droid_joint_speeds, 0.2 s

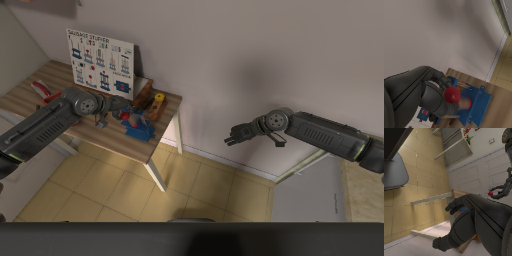R joints 46 57 -75 102 90 -45 -85, 450 -181 194, 37 2 -93, -31 95 -10, 60, tips 13 3 104, 20 75 106, 5 76 105, -9 34 55, -18 33 50. L joints 32 57 -43 101 61 -51 -15, 530 272 251, 12 13 -98, -72 70 0, 31, tips 13 -17 104, 20 -60 105, 6 -61 105, -8 -36 47, -18 -35 42. Torso joints 934. Base. Head 0 57. Camera 123 0 790, 54 0 -84, 0 -100 0

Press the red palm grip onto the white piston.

[0.00, 0.00, 0.00, 0.00, 0.00, 0.00, 0.00, 0.25, 0.000, 0.000, 0.000, 0.000, 0.000, 0.000, 0.000, 0.000, 0.000, 0.000, 0.000, 0.000, 0.000, 0.000, 0.000, 0.56, -0.42, -0.02, -0.88, 0.52, -0.30, -0.92, 0.80, 0.000, 0.000, 0.000, 0.000, 0.000, 0.000, 0.000, 0.000, 0.000, 0.000, 0.000, 0.000, 0.000, 0.000, 0.000, 0.000, 0.000, 0.000, 0.00, 0.00, 0.00]
